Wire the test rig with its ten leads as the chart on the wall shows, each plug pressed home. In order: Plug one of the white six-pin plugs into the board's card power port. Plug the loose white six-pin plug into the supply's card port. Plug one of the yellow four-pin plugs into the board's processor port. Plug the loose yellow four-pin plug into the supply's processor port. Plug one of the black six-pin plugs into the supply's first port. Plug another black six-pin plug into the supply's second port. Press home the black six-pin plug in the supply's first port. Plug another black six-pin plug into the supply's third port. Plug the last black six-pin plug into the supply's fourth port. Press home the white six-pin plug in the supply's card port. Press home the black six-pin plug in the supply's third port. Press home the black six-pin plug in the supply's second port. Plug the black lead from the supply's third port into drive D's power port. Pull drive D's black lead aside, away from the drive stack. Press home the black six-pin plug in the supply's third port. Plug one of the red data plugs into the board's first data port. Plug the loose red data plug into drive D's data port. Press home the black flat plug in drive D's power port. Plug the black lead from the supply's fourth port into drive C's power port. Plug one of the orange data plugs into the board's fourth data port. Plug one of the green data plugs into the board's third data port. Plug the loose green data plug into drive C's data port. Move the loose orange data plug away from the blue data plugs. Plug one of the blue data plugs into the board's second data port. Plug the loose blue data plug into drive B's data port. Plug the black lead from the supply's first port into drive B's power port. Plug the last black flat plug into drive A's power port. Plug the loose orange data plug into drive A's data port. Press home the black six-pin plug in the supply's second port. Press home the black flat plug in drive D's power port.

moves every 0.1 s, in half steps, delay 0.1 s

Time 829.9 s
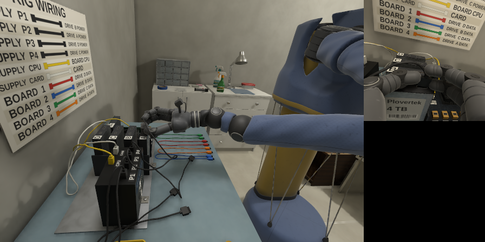C524 R466563389401516504501484599009t500483657i515509658m485519662e630523311

R501504501506504500500
R503504500511506500500
R503504500508504500500
hold
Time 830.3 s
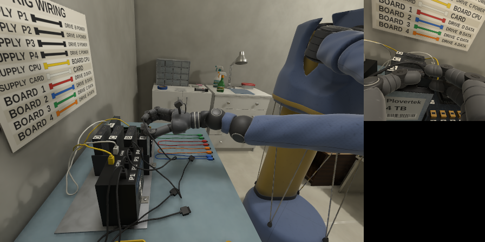C524 R466564389402516507504479598009t500483657i515509658m485519662e631522310

hold
R501504504
hold
R501506504
hold
